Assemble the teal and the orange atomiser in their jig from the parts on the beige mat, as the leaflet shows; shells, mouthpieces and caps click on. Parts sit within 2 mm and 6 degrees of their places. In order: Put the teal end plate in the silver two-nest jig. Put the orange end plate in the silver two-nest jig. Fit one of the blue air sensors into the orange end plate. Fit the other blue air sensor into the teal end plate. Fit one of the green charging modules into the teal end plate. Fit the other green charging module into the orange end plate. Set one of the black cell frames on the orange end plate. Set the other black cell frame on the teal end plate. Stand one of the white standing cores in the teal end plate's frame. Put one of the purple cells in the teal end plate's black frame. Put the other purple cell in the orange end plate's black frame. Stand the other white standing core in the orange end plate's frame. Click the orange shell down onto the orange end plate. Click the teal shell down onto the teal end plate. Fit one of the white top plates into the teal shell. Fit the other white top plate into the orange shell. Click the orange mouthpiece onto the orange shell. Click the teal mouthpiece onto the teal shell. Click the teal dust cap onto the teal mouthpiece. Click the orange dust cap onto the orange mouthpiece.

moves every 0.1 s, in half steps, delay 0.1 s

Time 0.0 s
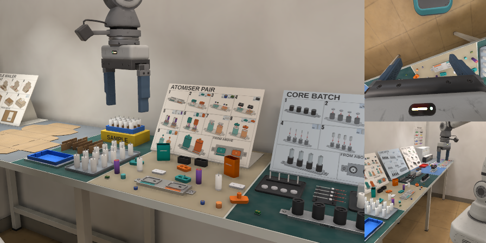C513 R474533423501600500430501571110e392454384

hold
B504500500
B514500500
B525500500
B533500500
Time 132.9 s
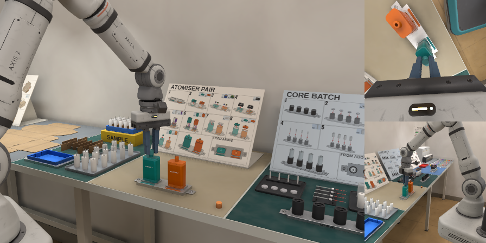C513 R482579487500600500415500448015e433465431

R500526500
hold
R500526500
hold
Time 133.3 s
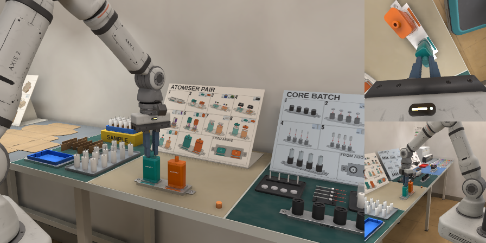C513 R482580487500600501415501448016e434465432

hold
R500512500
R500500500
R500496500
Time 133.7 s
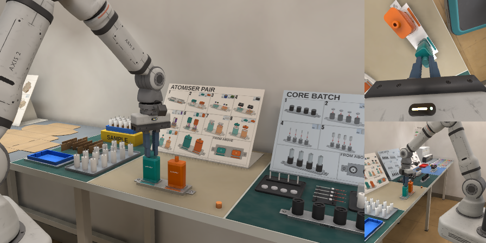C513 R482581487500600500415500448015e433465432

R500494500
hold
R500496500
hold
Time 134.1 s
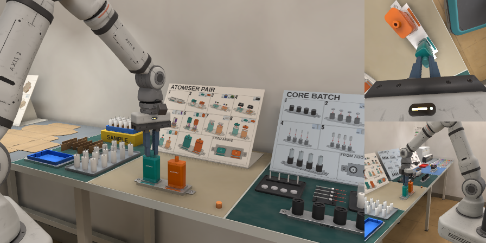C513 R482580487500600500415500448015e433465431

hold
R500502500
R500506500500500500510
R500506497500500500508
hold
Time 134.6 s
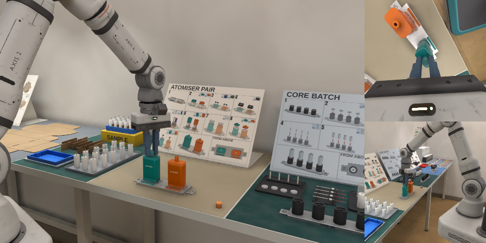C513 R482581487500600500415500448021e434465432

R500500500
R500496500
R500472500
R506448495
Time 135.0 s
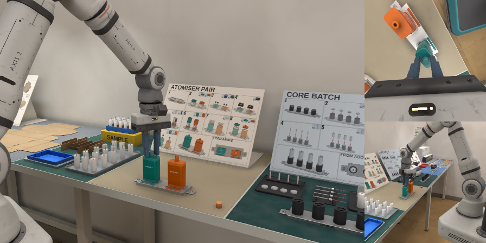C513 R482580487500600500415500448023e433465432

R535448471
R567466446500500500506
R588484432
R591496428
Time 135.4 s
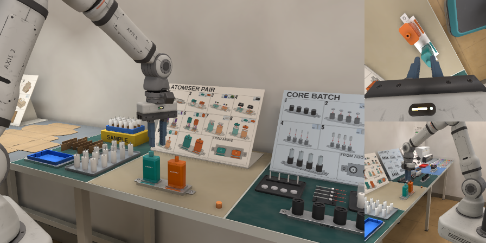C513 R489571481500600500415500448023e433463426

R591504428
R592506427
R592508427
R591512428
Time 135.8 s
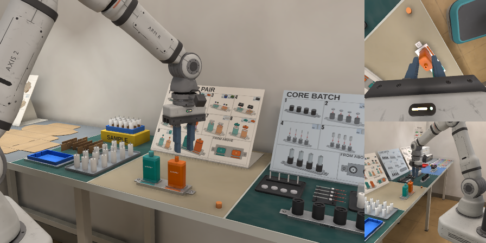C513 R511571463500600500415500448029e444466421

R584530433
R572550442
R546562463
R521560483
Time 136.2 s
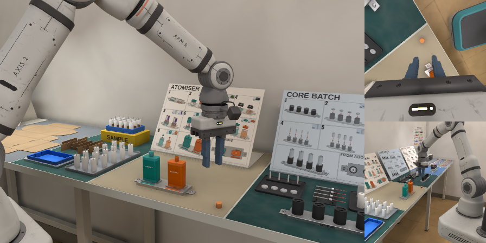C513 R526577450500600500415500448029e454470419

R505536496
R501512498
R500500500
hold
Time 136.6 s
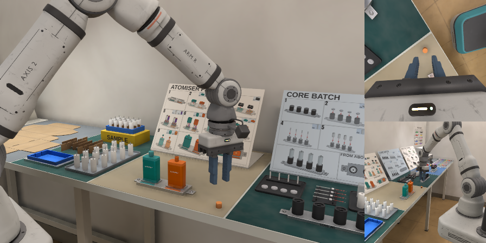C513 R529586448500600500415500448029e459474419

hold
hold
R500520500
R500542500
R500558500500498500500
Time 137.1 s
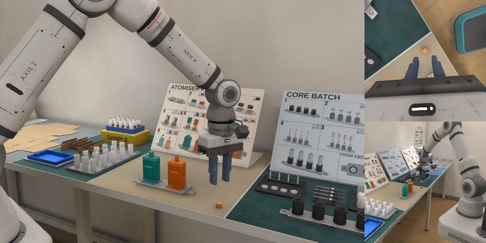C513 R529587448500600500415500448029e459474420

R502562501
R500554500
R500542500
R498522499
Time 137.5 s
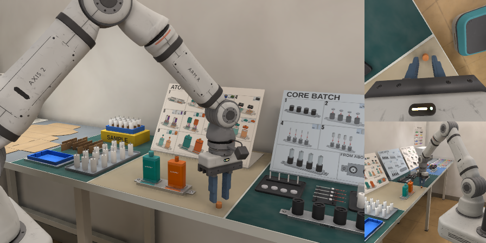C513 R529600448500600500415500447029e465479422

R500508500
hold
R500500500500500500481
hold
hold
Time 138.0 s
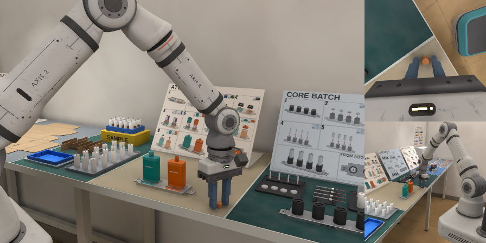C513 R529603448500600500415500447029e466481423

hold
hold
hold
hold
R500500500500500500494
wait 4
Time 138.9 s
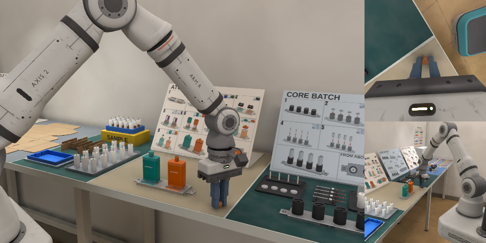C513 R529603448500600500415500447015e466481423

R500474500
R500446500
R495418504
R487404510
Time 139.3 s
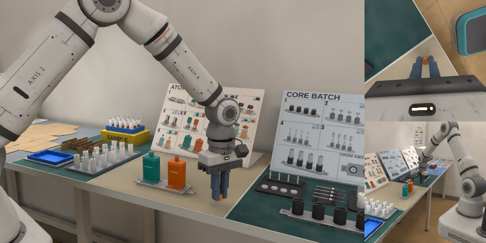C513 R529595448500600500415500447015e464478422

R467408530
R448424551
R434446566500500500500
R425462571
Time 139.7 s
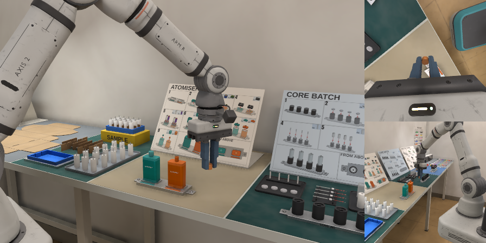C513 R521577456501600500415501447015e452470421

R421474573
R424482573
R439500559
R458514541
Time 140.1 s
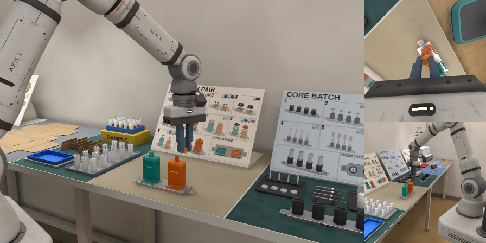C513 R505572472501600500415501447015e441466424

R480514520
R494504505
hold
hold
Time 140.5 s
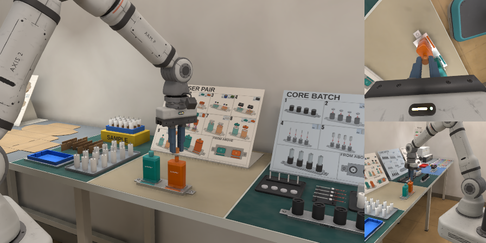C513 R501574476501600500415501447015e440466427

R502510501
R502520501
R500524500
R500518500
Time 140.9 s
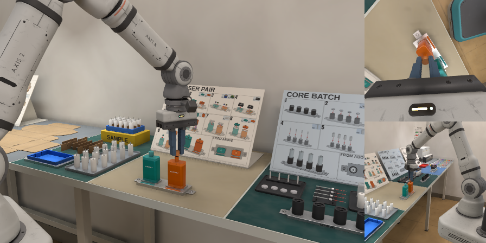C513 R501577476500600500415501447015e441467428

R498510499
hold
R500500500
hold
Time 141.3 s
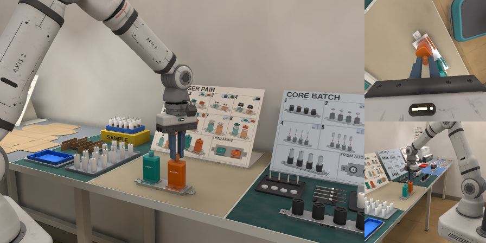C513 R501579476501600500415501447015e442467428

hold
R500508500
R500518500
R500522500
R498526499
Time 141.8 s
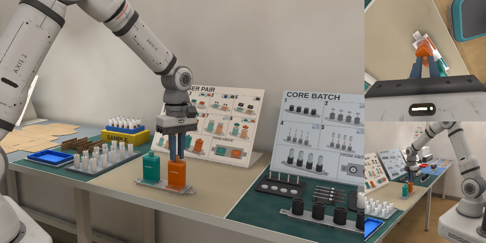C513 R501580476501600500415501447015e442467429

R500528500
R500526500
hold
hold
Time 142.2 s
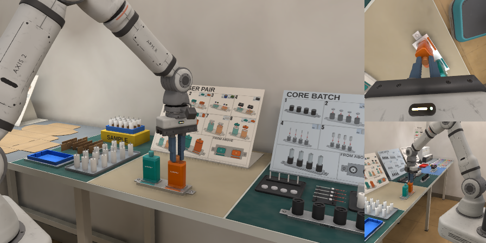C513 R501581476501600501415501447015e443468429

R500512500
R500502500
R500496500
R500494500
hold
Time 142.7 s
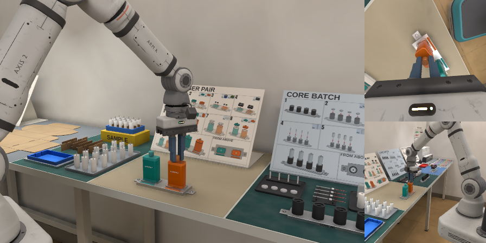C513 R501581476500600500415501447015e442468429

R500496500
hold
hold
R500502500
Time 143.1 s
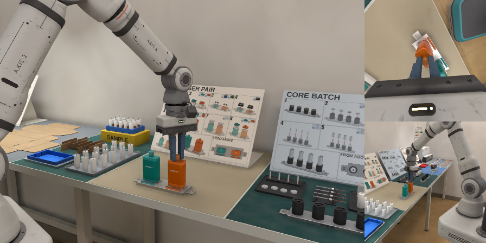C513 R501580476501600500415501447015e442467429

R498506499498500499510
R498506499498500499509
R500502500500500500500
hold
